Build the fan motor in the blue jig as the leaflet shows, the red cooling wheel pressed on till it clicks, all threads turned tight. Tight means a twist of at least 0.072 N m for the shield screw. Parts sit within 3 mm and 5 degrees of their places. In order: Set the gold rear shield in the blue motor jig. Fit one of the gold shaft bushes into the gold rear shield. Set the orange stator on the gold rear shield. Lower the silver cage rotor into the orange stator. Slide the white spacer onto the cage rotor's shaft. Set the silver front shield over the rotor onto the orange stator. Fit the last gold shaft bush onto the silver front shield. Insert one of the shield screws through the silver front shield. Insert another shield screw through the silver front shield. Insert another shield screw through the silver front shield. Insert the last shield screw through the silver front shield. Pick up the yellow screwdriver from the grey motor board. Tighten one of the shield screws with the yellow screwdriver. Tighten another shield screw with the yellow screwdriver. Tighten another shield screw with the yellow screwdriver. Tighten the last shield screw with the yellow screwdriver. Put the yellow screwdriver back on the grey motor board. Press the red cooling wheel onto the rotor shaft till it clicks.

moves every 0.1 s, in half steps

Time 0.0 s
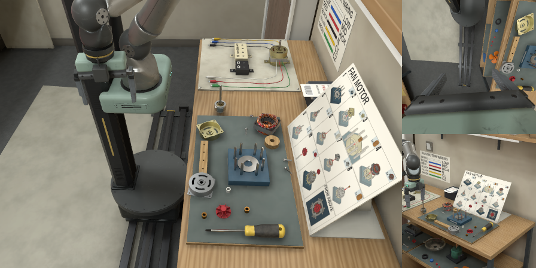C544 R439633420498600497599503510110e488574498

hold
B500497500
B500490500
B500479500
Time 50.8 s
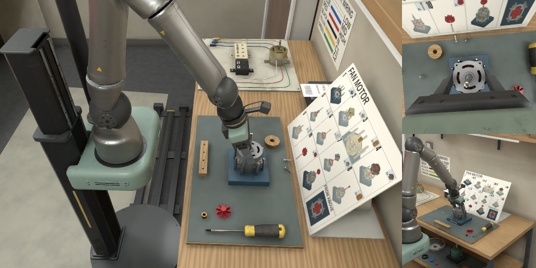C544 R533678415538593498495500400080e452557431

hold
hold
R500490500
R500476500
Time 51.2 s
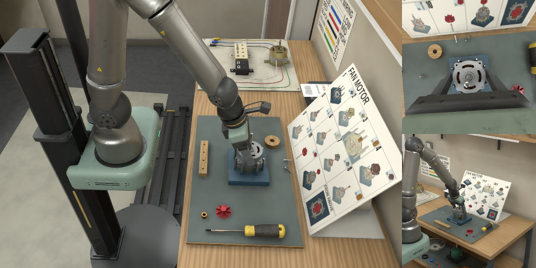C544 R533678415538593498495500400080e452557431

R497452497
R494426494502502501500
R481410481501510503500
R464408459502520505500
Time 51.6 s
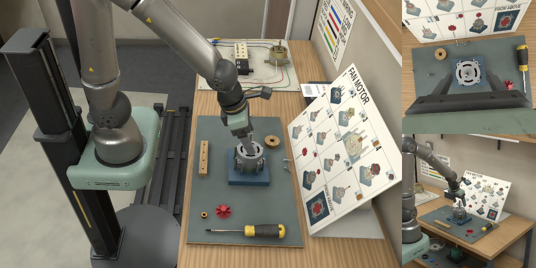C544 R531663413537593497491501400080e438555431

R446426438504530508460
R431452420504538508460
R424478411503542510460
R419498407503544510483
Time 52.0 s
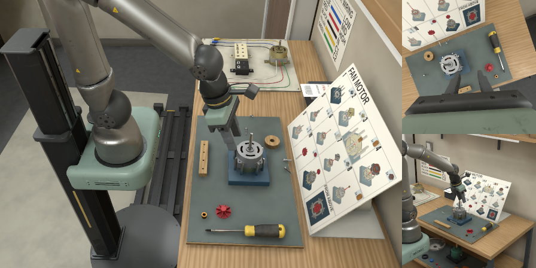C544 R517651397530595491465502406038e423555430

R424526411502544507500
R429554419502540507500
R443580433500532506500
R458600451499524504500
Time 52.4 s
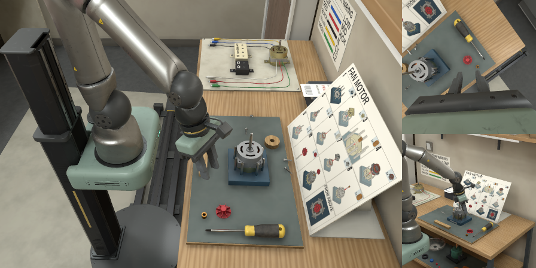C544 R502662379522596484439501421030e426555430

R472608471499516502500
R486608485499508502500
R493590491
R496562492
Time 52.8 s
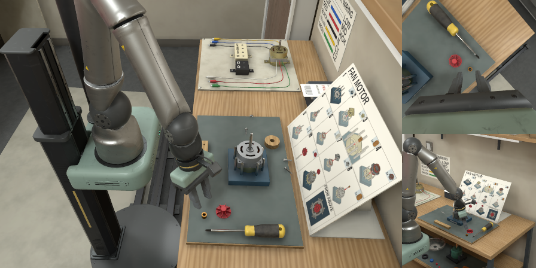C544 R498684375520597483433500425030e446556425

R499534496
hold
hold
R500500500
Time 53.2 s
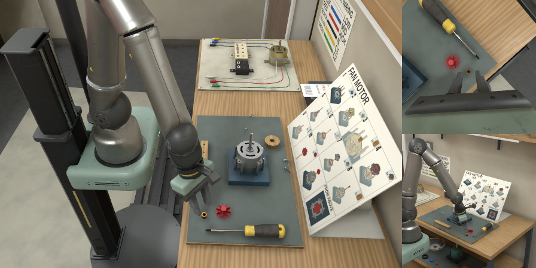C544 R498688374520596483433500425030e451557423

hold
hold
hold
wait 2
R503516499499502502500
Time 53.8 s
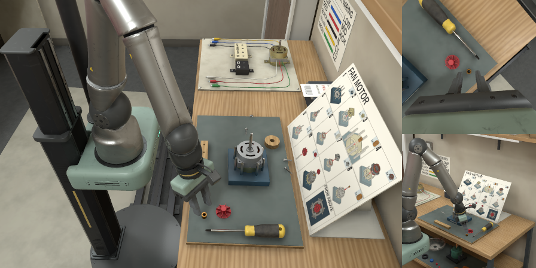C544 R498688374520596483433500425030e452557423

R505532498501502503500
R508534496
R504526495
R503516497
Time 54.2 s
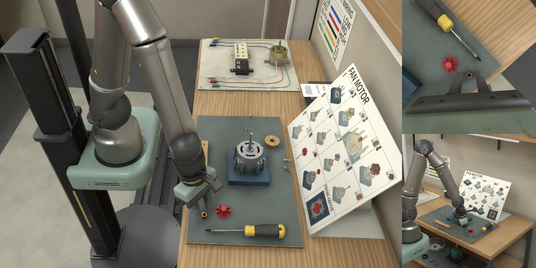C544 R499695373518597483433500426030e459559418

R503506499500500500480
hold
hold
hold
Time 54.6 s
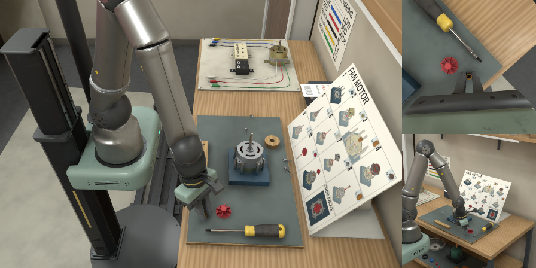C544 R499696373518597483433500426013e460560417

R500496500
R500484500500500500496
R502468505
R520452526500492500500
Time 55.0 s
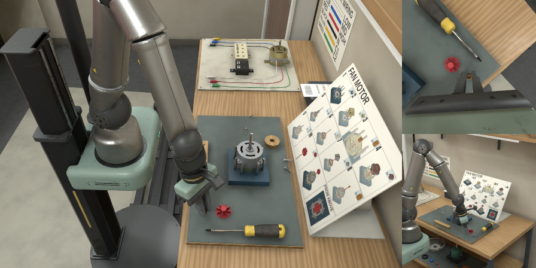C544 R500690375519597483434500425013e457559421

R540440548500480500500
R554432564500474500500
R559428572502472501500
R562426577502472501500
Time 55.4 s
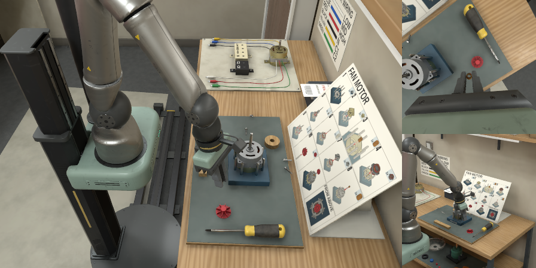C544 R512675389521597487450500414013e444555428

R563428580502470501500
R565430581500470500500
R565432579501470498500
R562436575501470498500
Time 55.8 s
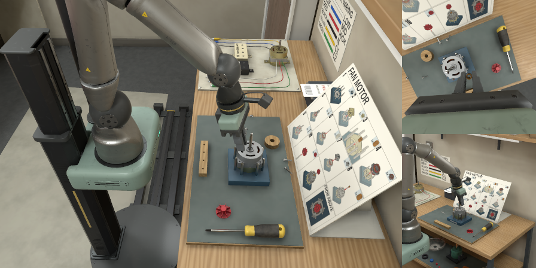C544 R526659407524597492471500404013e438555430

R556448569500472500500
R538478548500482500500
R519504524503492499500
R506510506
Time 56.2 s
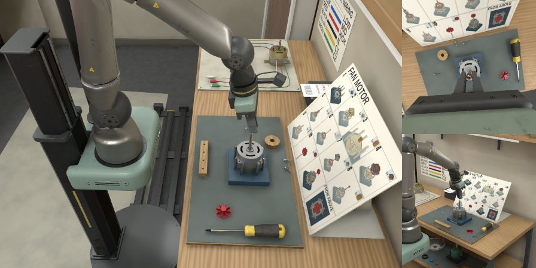C544 R533656415525597496482500402013e440555431

hold
hold
hold
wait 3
R497504501497500501500
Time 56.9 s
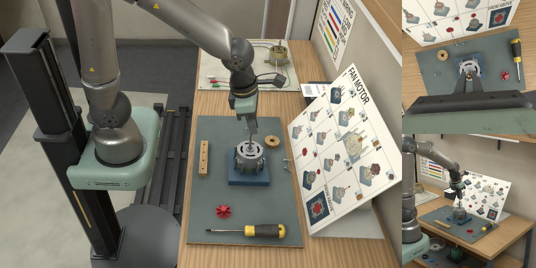C544 R533656415525597496482500402013e441555431

R496510501
R497516501
R498518499
R500524500
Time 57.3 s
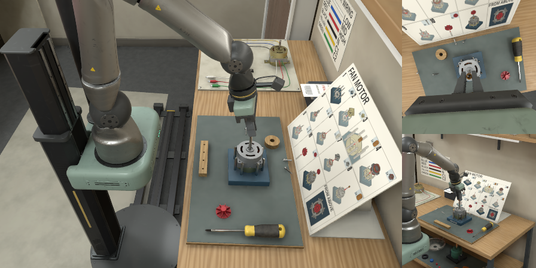C544 R533659415524597495482499402013e442555431

R501530498
R501542498
R500548500
R500540500
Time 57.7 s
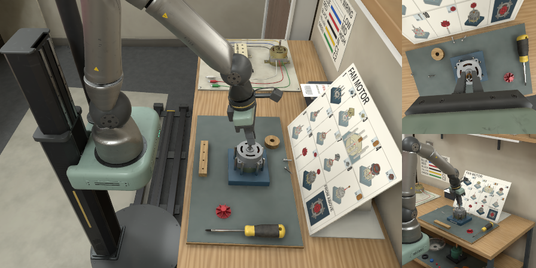C544 R533668415524597495482499402013e448556432

R500530500
R500524500
R502518501
R500510500
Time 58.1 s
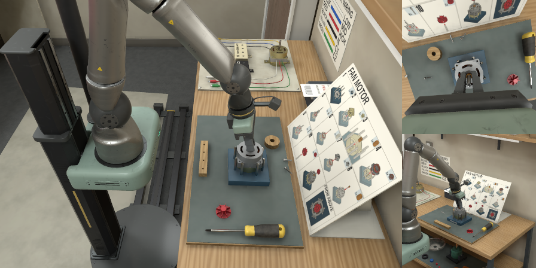C544 R533673415525597495482499402013e452557432

hold
hold
hold
hold
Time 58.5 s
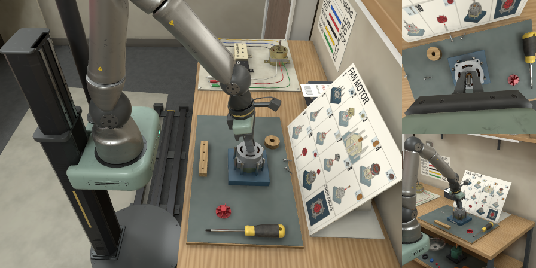C544 R533674415525597495482499402013e452557432

R500502500499500502510
R500502500499500502508
hold
R494492500
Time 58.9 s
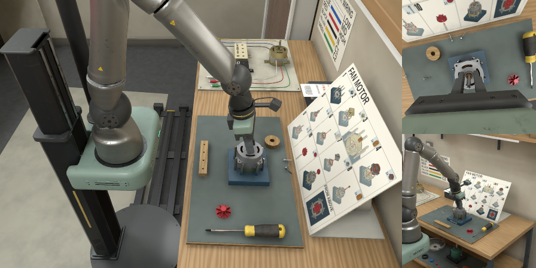C544 R533674415524597495482499402021e453557433

R485478501
R479452505
R480424508502500501497
R487402512502504501500
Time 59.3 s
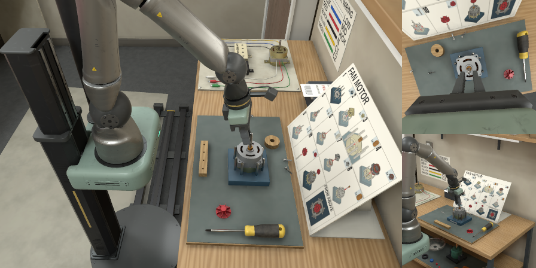C544 R529664416524597495482499402018e441555431

R500390519504512501500
R510390538507522505500
R514400556510532508500
R518418579514546509500
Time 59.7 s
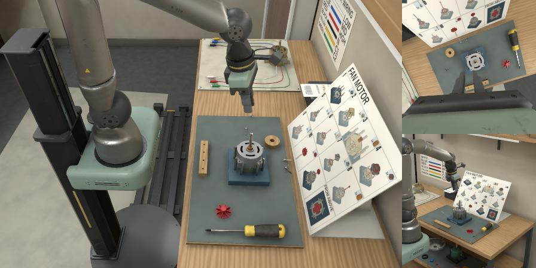C544 R530640424521598496466503406018e432555431

R524440600517558511500
R528464612519564513500
R528486616518568515500
R526514616518568515500
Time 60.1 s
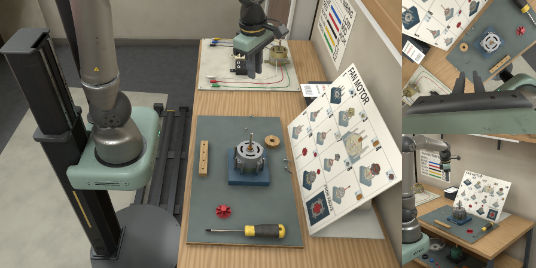C544 R535631447511599501426509433018e441555434

R524540611514564515500
R521564595510556514500
R519588577509546512500
R513602558507536509500
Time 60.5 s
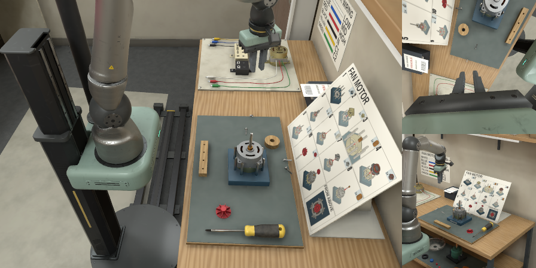C544 R540644469501600507404503471018e457558440

R510612544506528506500
R506616530505518504500
R504620518504512501500
R503614510502508501500
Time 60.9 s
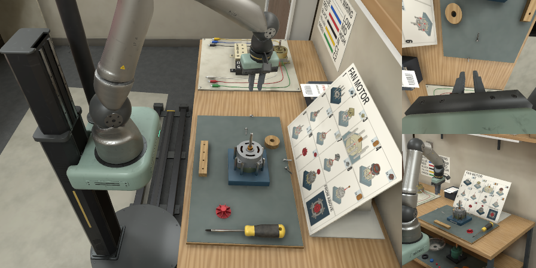C544 R542666476498600510401500485018e470563446

R502606505500504500500
R501586503
R499558502
R498532499
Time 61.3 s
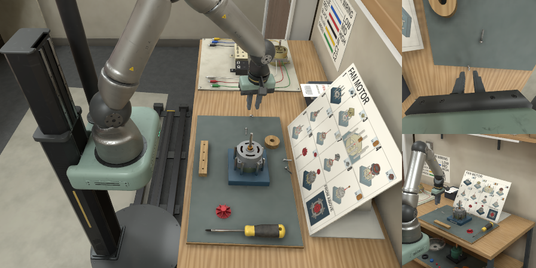C544 R542688477498600510401499488018e480569450

hold
hold
hold
hold
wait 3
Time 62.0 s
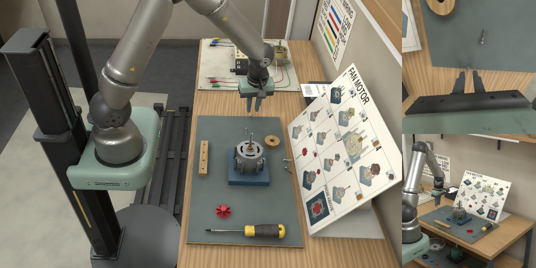C544 R542690477498599510401500488018e481569450

R500510500502500501500
R499520502
R501524503503500499500
R499522502503500499500
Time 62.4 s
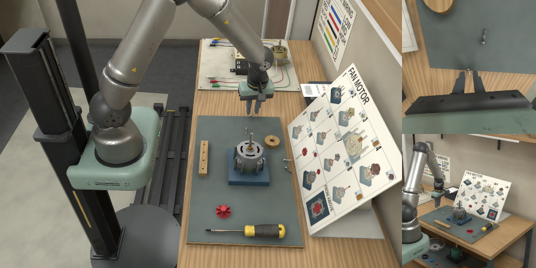C544 R542693478499599511401500488018e483571450

R500518500502500501500
R499514502
R499508502
R500502500500500500482
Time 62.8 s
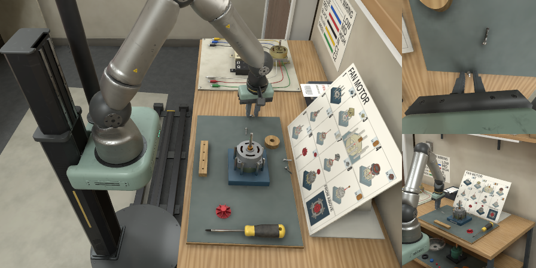C544 R542697478498599512401500488018e485572450

R500500500
hold
hold
R500498500
R500486500
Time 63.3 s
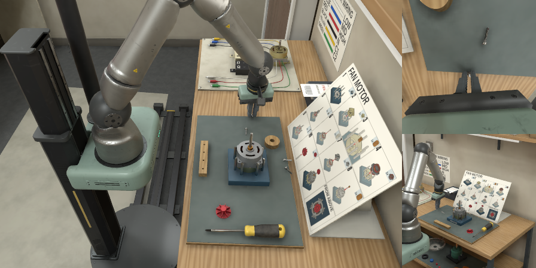C544 R542696478498599512401500488008e485572450

R499472496497502501500
R497460471489514507500
R498452442478528515500
R499448415466540524500
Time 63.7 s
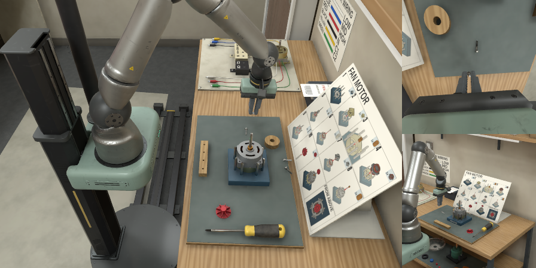C544 R542688471494600504400494500008e480569451

R497450395458548529500
R496452386451552529500
R496452386446554525500
R495454383442552520500
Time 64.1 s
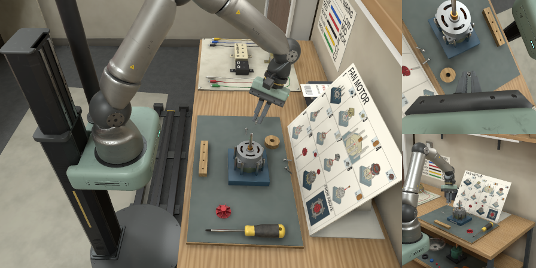C544 R541676444467591474414482547008e484572454

R495458383439548516500
R495470396442542513500
R497488414452534510500
R499508449472520507500
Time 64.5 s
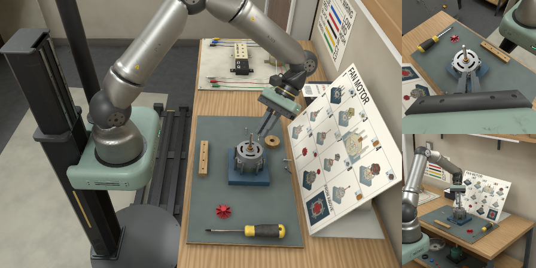C544 R540671423449573455433499574008e492580458

R500522481
R499518497497500501500
hold
hold
hold
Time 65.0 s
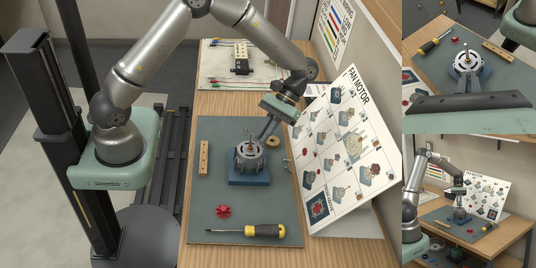C544 R540674423448572454433500575008e495583459

hold
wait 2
R502506501496502501500
R504510501491506501500
R504510501
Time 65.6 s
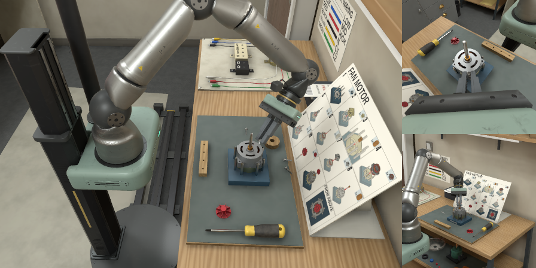C544 R540675423447570452435502576008e496584460

R502506501
hold
R499502502
R498502499
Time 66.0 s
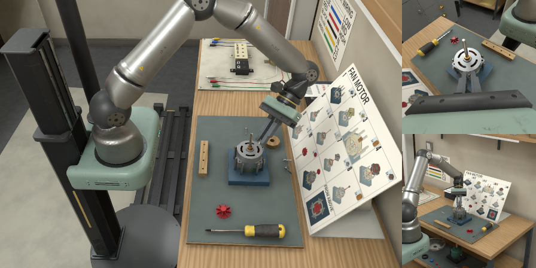C544 R540676423446570452435502576008e497585461

hold
R501500498
hold
R502502501
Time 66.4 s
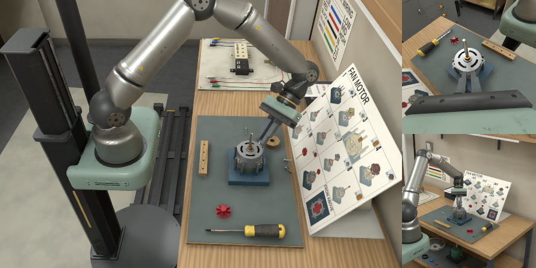C544 R540676423446570452435502576008e497585461

hold
R500502500
hold
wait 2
R500502500
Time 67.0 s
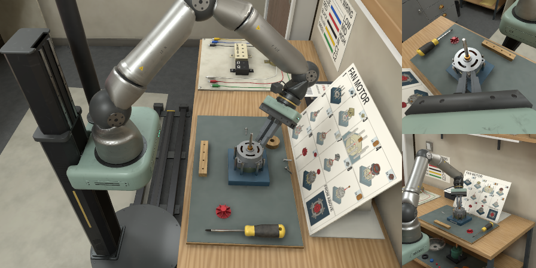C544 R540676423446570452435502576008e497585461

hold
R500502500
R500502500500500500510
R500500500500500500507
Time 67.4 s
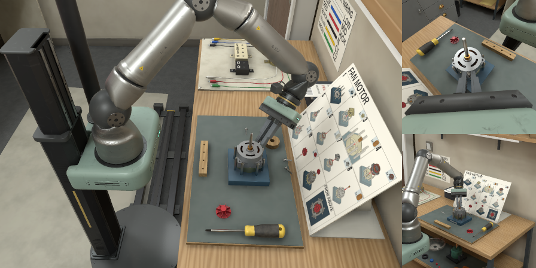C544 R540677423446570452435502576016e497585461

hold
hold
R500498500
R501484503
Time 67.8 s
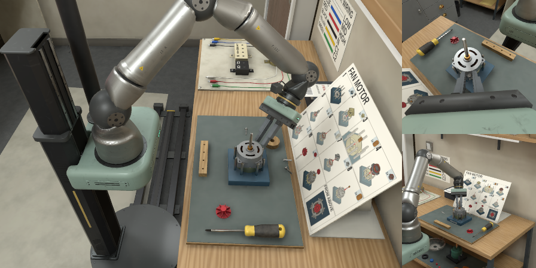C544 R540676423446570452435502576015e497585461

R504472501501494503500
R507478498512470513500
R511490498525446526503
R514500497532432535500
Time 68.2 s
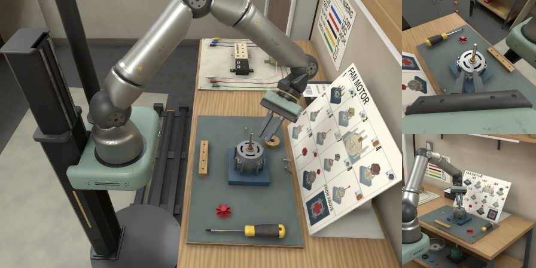C544 R542672423452569446417484554018e495583459

R515504495533426537500
R513506494533426537500
R513508494533426537500
R515510493534424536500
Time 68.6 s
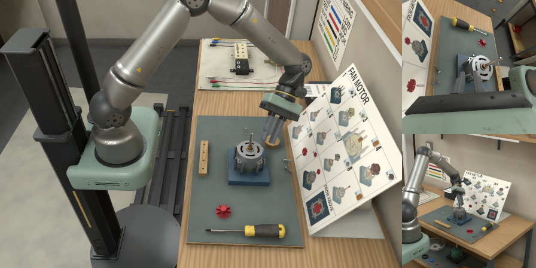C544 R545674421464572440413451494018e493579455

R515510495534424536500
R515510495535426538500
R515510495535426538500
R513510494533424537500
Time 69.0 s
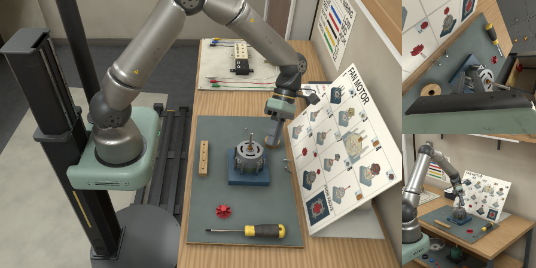C544 R548676420475578443443440443018e490575448

R512510496533424537500
R515510495529424538500
R515510495521424537500e501496467
R515510495510420538500
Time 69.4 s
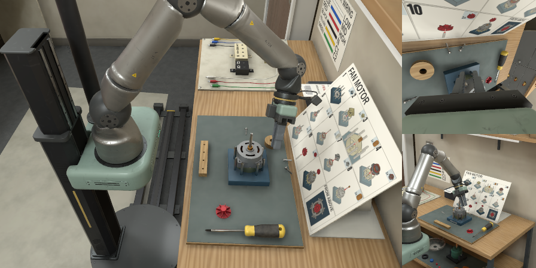C544 R552678419485584448512449415018e489574440

R515510493504418536500
R515510495500416534500
R515510495500416534500
R513510494500418536500
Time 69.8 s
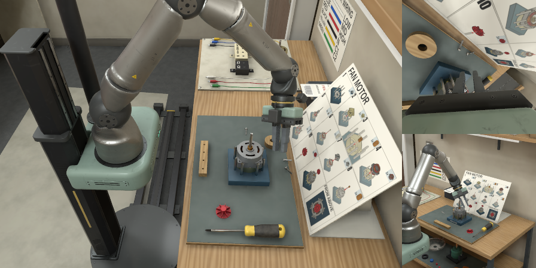C544 R555680417498582443573462443018e489573438

R513510494499416533500
R514510497500416534500
R515510495500416534500
R515512493500418534500
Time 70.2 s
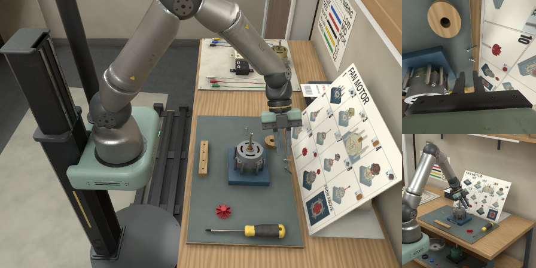C544 R558683416512583446599486501018e487572434

R512512496500418534500
R514514497499418533500
R513518494499424532500
R508524496501450522500
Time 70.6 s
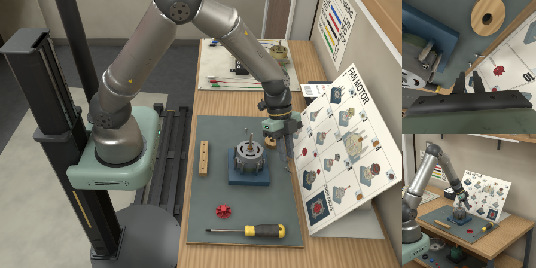C544 R561687415520587456583509555018e486571428

R503528497501476509500
R502520501
hold
hold
hold
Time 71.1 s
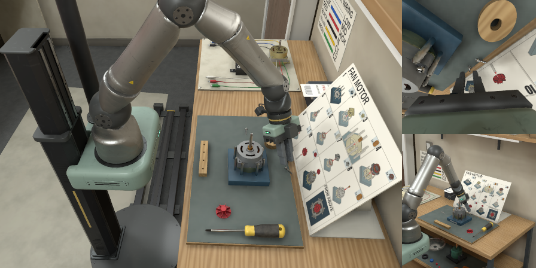C544 R561690415521588457579510560018e488573426

hold
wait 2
R501508496
R504518495500502500500
R504522495
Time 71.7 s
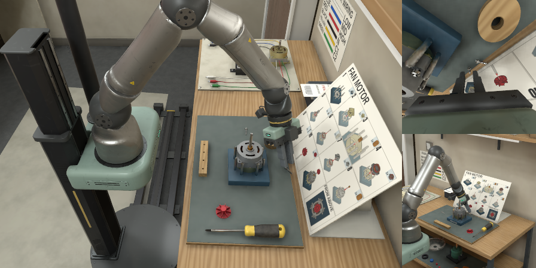C544 R562692414521588457580510560018e490574426

R503520497
R503516497
R503512499
R500506500
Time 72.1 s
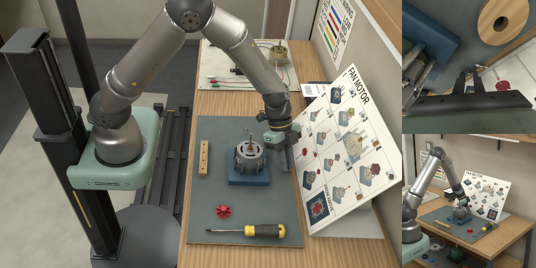C544 R562696414521588457580510560018e492575426

R500502500499500502482
hold
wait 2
R500498500
R500486500
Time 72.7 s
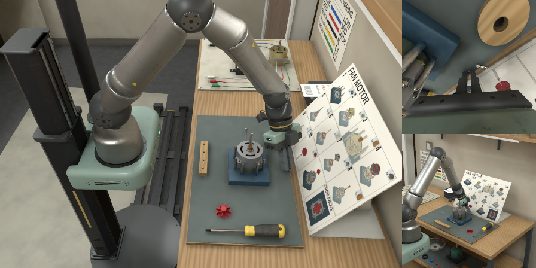C544 R562696414520588457580511560008e492576426

R498472499502502501500
R485458495518502515500
R472448490538502531500
R462448486555502543500e469502397
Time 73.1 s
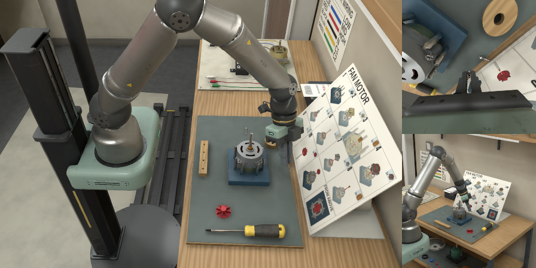C544 R559687413509595469579512560008e486572418

R458452487565502551500
R454454486569502550500
R453454489572502549500
R453454489572502549500
